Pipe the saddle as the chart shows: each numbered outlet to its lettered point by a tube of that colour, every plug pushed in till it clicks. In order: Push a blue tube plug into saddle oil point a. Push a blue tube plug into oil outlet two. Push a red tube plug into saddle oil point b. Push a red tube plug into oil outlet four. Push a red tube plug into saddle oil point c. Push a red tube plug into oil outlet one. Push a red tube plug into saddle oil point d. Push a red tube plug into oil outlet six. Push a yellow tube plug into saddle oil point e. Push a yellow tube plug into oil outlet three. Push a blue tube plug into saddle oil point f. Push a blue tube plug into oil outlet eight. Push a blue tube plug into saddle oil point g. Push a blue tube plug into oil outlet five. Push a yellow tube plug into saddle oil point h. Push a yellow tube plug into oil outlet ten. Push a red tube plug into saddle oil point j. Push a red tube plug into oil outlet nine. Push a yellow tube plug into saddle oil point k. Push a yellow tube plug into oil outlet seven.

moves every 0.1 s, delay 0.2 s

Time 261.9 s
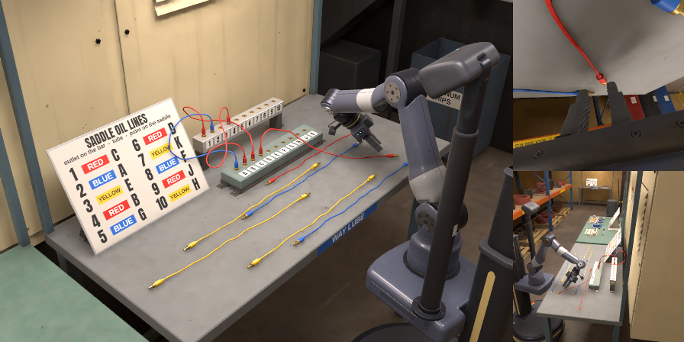C533 R609763690571571499501500600024e608680628

hold
R514508501500494500500
R526515502500490500500
R525514501500493500500
R517511501
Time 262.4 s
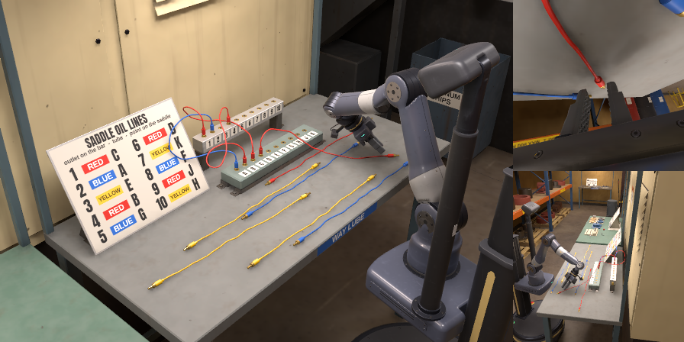C533 R613766691571571503495500600024e609680628

R510509501
R506507500
R503504500
R501502500
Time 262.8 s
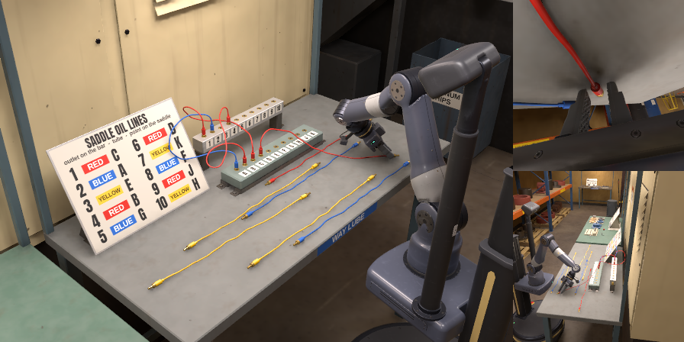C533 R619771691570571506491500600024e611679628

R501502500500500500476
hold
hold
R501502497
hold
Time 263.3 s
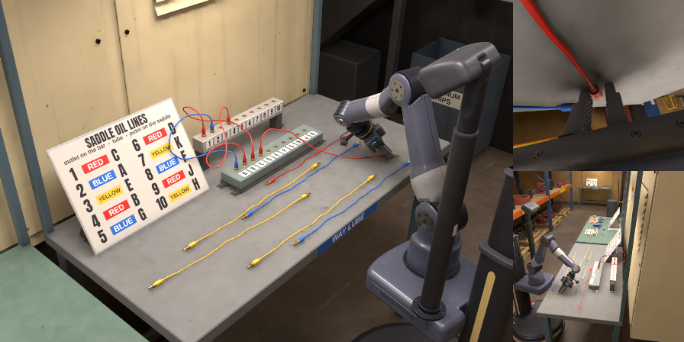C533 R619771692570571507491500600014e611679629

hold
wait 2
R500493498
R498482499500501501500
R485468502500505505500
